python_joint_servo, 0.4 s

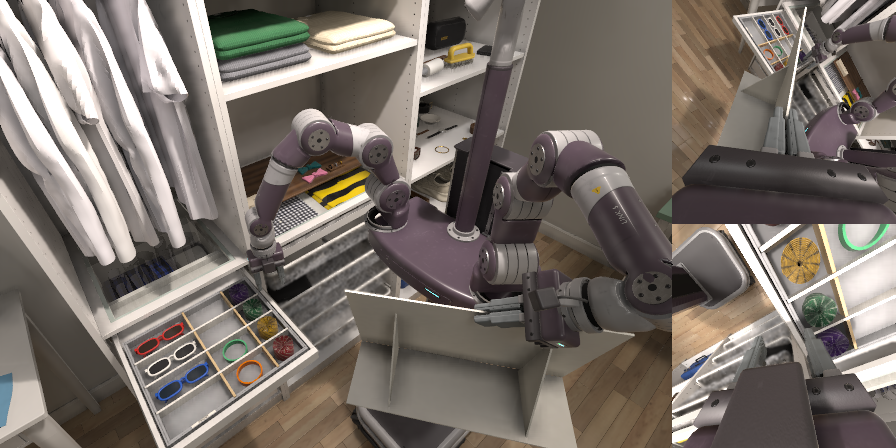R joints 19 20 33 97 2 29 -92, 413 -305 112, 1 1 -100, 95 -32 1, 56. L joints 50 -9 31 81 -138 -105 -89, 329 286 461, 23 -72 -65, -70 -59 41, 7. Torso joints 805. Base. Camera 736 446 959, -47 -62 -63, -78 63 -4
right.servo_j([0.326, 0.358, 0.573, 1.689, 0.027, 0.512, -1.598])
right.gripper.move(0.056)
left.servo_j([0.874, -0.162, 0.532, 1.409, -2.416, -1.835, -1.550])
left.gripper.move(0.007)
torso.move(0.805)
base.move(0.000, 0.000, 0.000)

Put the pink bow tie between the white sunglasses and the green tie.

right.servo_j([0.603, 0.101, 0.664, 1.996, 0.014, 0.382, -1.638])
right.gripper.move(0.042)
left.servo_j([0.874, -0.160, 0.531, 1.408, -2.415, -1.838, -1.548])
left.gripper.move(0.000)
